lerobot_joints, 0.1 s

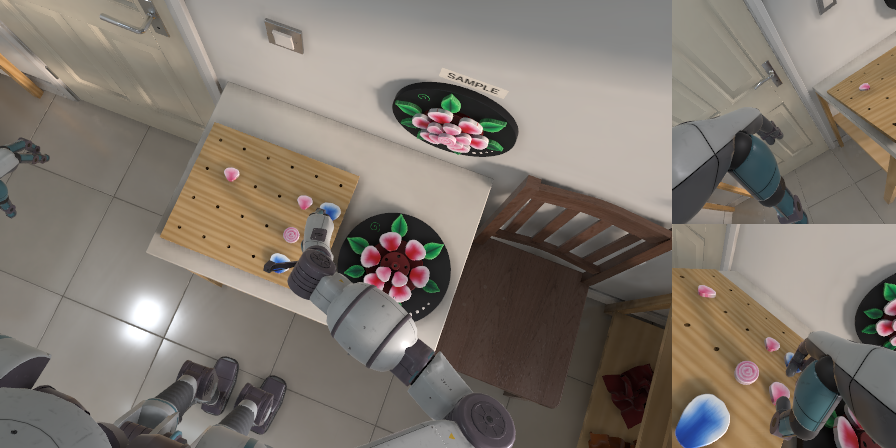R joints 53 52 -80 122 17 -67 71, 531 -126 45, 1 0 -100, 99 15 1, 22, tips 24 28 133, 25 88 135, 9 54 93. L joints 48 114 -72 133 47 -26 53, 379 521 236, 1 0 -100, -100 0 -1, 119, tips 22 14 152, 30 -130 154, 6 -130 154. Torso joints 561. Base. Camera 289 -267 1412, 21 8 -97, 36 -93 0
{"right_j1.pos": 53.4, "right_j2.pos": 51.6, "right_j3.pos": -80.2, "right_j4.pos": 121.5, "right_j5.pos": 17.2, "right_j6.pos": -66.6, "right_j7.pos": 71.2, "right_grip.pos": 19, "right_thumb_x.pos": 23.8, "right_thumb_y.pos": 28.4, "right_thumb_z.pos": 133.0, "right_index_x.pos": 24.9, "right_index_y.pos": 88.2, "right_index_z.pos": 135.3, "right_middle_x.pos": 8.9, "right_middle_y.pos": 54.0, "right_middle_z.pos": 93.0, "left_j1.pos": 48.4, "left_j2.pos": 113.7, "left_j3.pos": -72.0, "left_j4.pos": 133.4, "left_j5.pos": 47.4, "left_j6.pos": -26.2, "left_j7.pos": 53.0, "left_grip.pos": 100, "left_thumb_x.pos": 21.5, "left_thumb_y.pos": 13.6, "left_thumb_z.pos": 151.9, "left_index_x.pos": 29.9, "left_index_y.pos": -129.6, "left_index_z.pos": 153.6, "left_middle_x.pos": 5.8, "left_middle_y.pos": -130.1, "left_middle_z.pos": 154.5, "t1.pos": 561.3, "forward.pos": 0.0, "left.pos": 0.0, "turn_left.pos": 0.0}

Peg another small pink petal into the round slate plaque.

{"right_j1.pos": 53.2, "right_j2.pos": 51.5, "right_j3.pos": -80.3, "right_j4.pos": 121.3, "right_j5.pos": 17.0, "right_j6.pos": -66.4, "right_j7.pos": 71.2, "right_grip.pos": 19, "right_thumb_x.pos": 23.8, "right_thumb_y.pos": 28.3, "right_thumb_z.pos": 133.0, "right_index_x.pos": 24.8, "right_index_y.pos": 88.1, "right_index_z.pos": 135.3, "right_middle_x.pos": 8.9, "right_middle_y.pos": 54.0, "right_middle_z.pos": 93.2, "left_j1.pos": 48.4, "left_j2.pos": 113.7, "left_j3.pos": -72.0, "left_j4.pos": 133.4, "left_j5.pos": 47.4, "left_j6.pos": -26.2, "left_j7.pos": 53.0, "left_grip.pos": 100, "left_thumb_x.pos": 21.5, "left_thumb_y.pos": 13.6, "left_thumb_z.pos": 151.9, "left_index_x.pos": 29.9, "left_index_y.pos": -129.6, "left_index_z.pos": 153.6, "left_middle_x.pos": 5.8, "left_middle_y.pos": -130.1, "left_middle_z.pos": 154.5, "t1.pos": 561.3, "forward.pos": 0.1, "left.pos": 0.1, "turn_left.pos": 0.0}
